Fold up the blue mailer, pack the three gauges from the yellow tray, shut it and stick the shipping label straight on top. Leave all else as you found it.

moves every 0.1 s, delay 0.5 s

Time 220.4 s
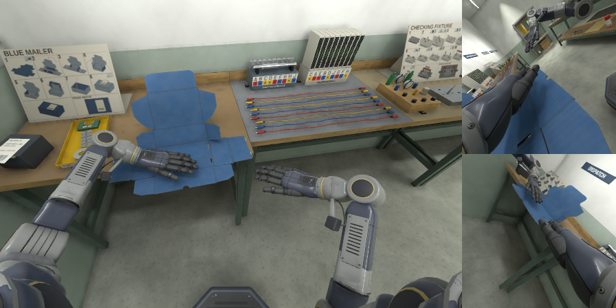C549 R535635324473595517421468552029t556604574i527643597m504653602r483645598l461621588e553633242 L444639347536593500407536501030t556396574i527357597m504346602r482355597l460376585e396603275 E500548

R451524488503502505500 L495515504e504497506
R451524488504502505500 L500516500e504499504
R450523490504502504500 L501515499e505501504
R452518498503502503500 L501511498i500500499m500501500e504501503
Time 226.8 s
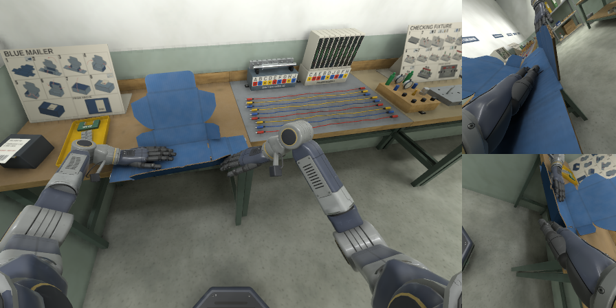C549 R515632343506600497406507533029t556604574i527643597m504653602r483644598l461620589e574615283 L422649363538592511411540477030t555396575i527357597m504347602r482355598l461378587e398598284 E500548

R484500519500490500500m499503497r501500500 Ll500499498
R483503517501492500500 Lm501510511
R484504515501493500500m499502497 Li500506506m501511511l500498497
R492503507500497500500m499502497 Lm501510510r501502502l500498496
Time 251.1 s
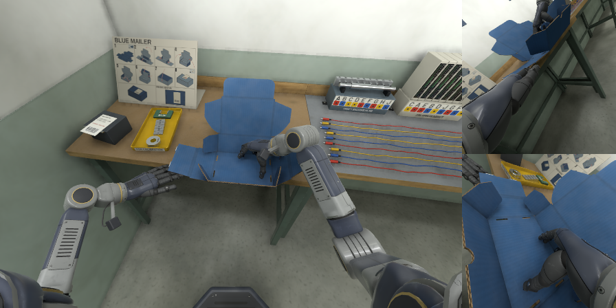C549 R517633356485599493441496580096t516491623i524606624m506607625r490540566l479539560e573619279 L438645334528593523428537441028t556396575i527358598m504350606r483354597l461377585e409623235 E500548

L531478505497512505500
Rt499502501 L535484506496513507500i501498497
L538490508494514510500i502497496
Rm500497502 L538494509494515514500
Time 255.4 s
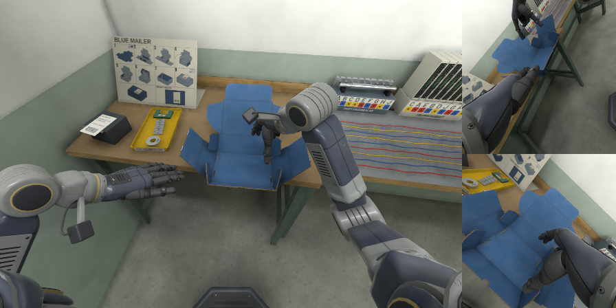C549 R521598347490599498484500599096t515487623i524607624m506607625r490540566l479539560e573606294 L446610307508599507426511433028t556396575i527357597m505350606r483355598l461377585e389607234 E500548

Rt498499498r501514492l501521486
Rt500499499l502507492
Rl502504495 Lt504502501i500502503
Lt520521513i499509510m500501501r500511510l500502503
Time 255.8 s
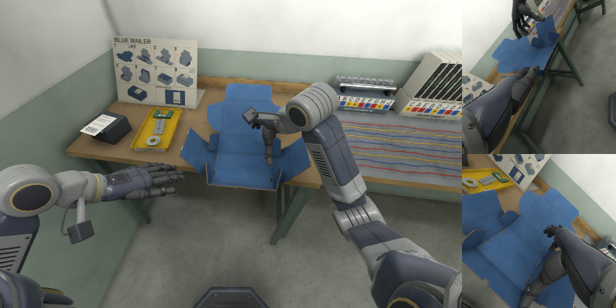C549 R521598347490599498484500599096t515466610i521626611m504625612r486605615l471584606e573606294 L446610307508599507426511433028t556396575i527357597m505350606r483355598l461377585e389607234 E500548

Lt520550531i498524520m501520513r502550523l502521515
Lt495577544i497532522m502535517r505591502l511563514
Lt452588536i498523514m502536513r507586463l517578481
Lt443567517r506547448l513555461
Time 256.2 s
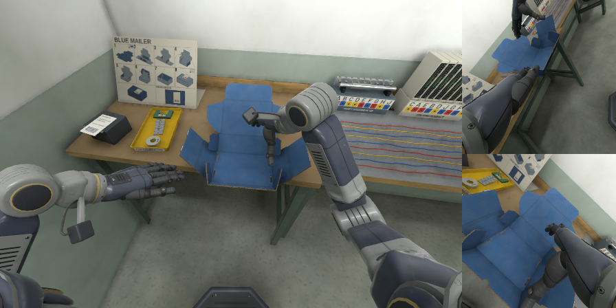C549 R521598347490599498484500599096t514464606i521630607m504630609r487630604l470623586e573606294 L446610307508599507426511433029t556397575i527357597m505350606r483355598l461377585e389607234 E500548

Lt463536502i500506503m500510501l510518466
Lt487515497i500504502l504501487
Lt492505498r500500496l502500495
Lt494502499l501499496
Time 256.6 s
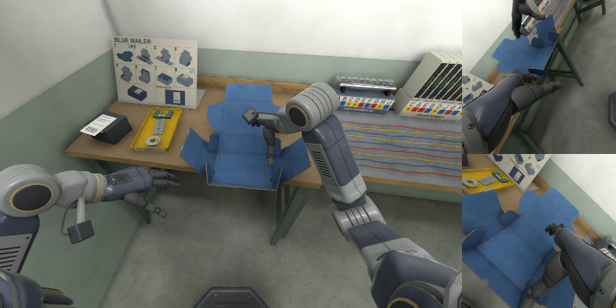C549 R521598347490599498484500599096t515463606i521630607m504630609r487630604l469625583e573606294 L446610307508599507426511433063t568460615i524385620m506379623r486434613l468426603e389607234 E500548

R502501500501501500500t500505505i500493506m500494505r500495505l502495506 L503498500499499500500l500500498
R506504505502505500500t500512510i500487511m500488510r500488510l502490511e505502497 L512496504497496500500l500500499
R510508510503508500500i500486510m500488509r500489509l502490511 L520494509496493500500l500500499
R511509512503509499500t500509506i500485509m500488508r500488509l501489510 L524493511496492500500
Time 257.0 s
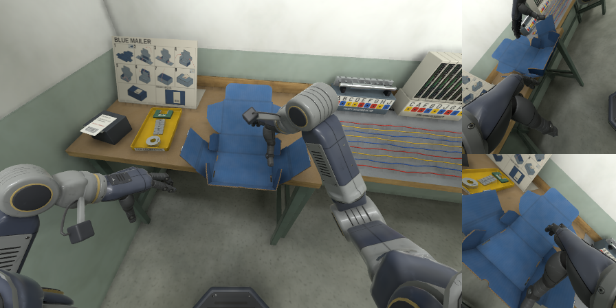C549 R521598347490599498484500599096t515463606i521630607m504630609r487630604l469625583e573606294 L446610307508599507426511433096t521511624i524393624m506394625r490460568l479462563e389607234 E500548

R511509511503510499500t500506504i500486508m500488508r500489507l501489509 L524493510496492499500
R511509511503510500500t500505502i500489506m500488506r500488507l500490507 L523493509496492499500e497485538
R510508511503509500500t500504502i500494503m500495503r500490504l500493504 L523493509496491500500
R510508511503509500500t500506503i500496501m500495501r500496502 L523493510495491499500
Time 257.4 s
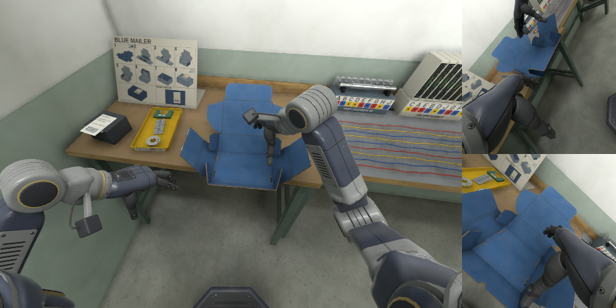C549 R523599349490599501489498599096t515471613i521621615m504622616r487622611l471618592e574607293 L450609309508600505429509430096t515512623i524394624m506394625r490460566l479461561e388605238 E500548

R511509511503509500500t500508504r500497500 L523494510495492499500
R511509512503509499500t500505503l500501500 L522496509496493499500
R510509511503510499500t500504502 L520499508497493499500
R509508511504510500500t500504501 L517503506497493500500
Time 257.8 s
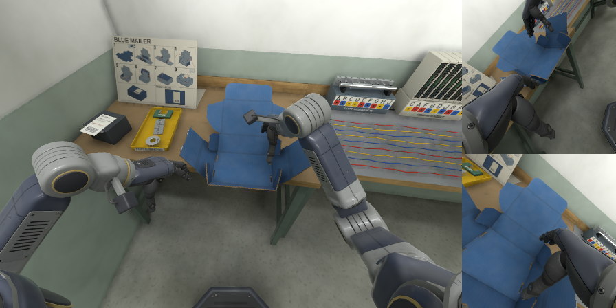C549 R527604355491599506504494600096t515480619i521605624m504607625r487608621l472604602e574609291 L460606313508600499438504421096t515512623i524394624m506394625r490460566l479461560e385600255 E500548

R508507509503508500500t500503501i500499501m500499500l500499501 L514505504498495500500
R505504505502504500500t500501500i500500501 L508503502
Rt500501500
L500500499500500500500
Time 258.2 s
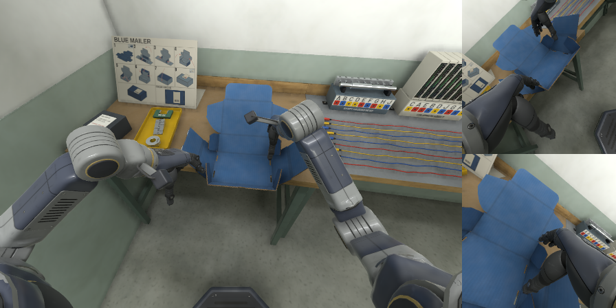C549 R532608361493599511517490598096t515487623i521602625m504603625r487603622l472603603e574611288 L470604317510599493448499415096t515512623i524394624m506394625r490460566l479461560e388594272 E500548

hold
Ri500502499
hold
R500499499
